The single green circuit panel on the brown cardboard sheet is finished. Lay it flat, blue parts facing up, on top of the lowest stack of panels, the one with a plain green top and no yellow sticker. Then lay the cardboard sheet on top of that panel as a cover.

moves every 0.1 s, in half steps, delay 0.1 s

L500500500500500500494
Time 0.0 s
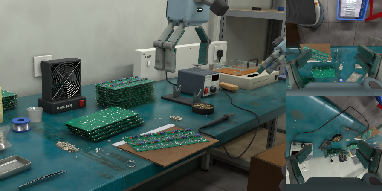C515 R612561592432573490486474404120e694526557 L523534445500600500432500427120e555477394

L494500509501502504500
L483502526502506511486
L469504547505512518500
L458506567507516524479
L452508578506518527500
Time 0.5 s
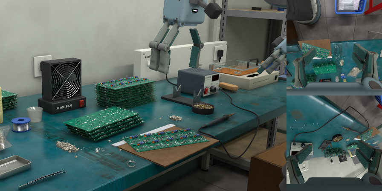C515 R612561592432573490486474404120e694526557 L518535452491600503428496431102e555489399

L449508585505518528485
L448508591501518531500
L453508595500518532489
L459506597497516528500
L465504598492514524485
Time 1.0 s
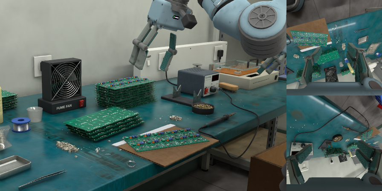C515 R611562592432573490486474404120e694526557 L505537474469595508420479443071e556512427

L474504602486512522500
L485504604480512521484
L493502604476510518500
L497502603475510517479
L501504598474510515500
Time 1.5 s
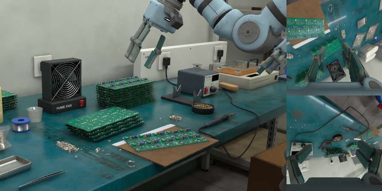C515 R612562592432573490486474404120e694526557 L500539501456590498419459457045e563517464

L503506597471510515500
L504504584476508514500
L504500567482508512500
L502500539490506507500
L501500516
